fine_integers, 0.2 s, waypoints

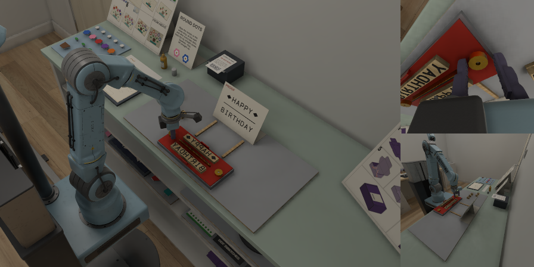R 379 -24 47, 1 0 -100, 46 89 1, 36. Camera -190 -774 1087, 46 49 -74, 73 -68 0
37938,-2399,4692,7482,30406,91,3608

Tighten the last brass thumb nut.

38080,-2395,4693,6951,30532,94,3608
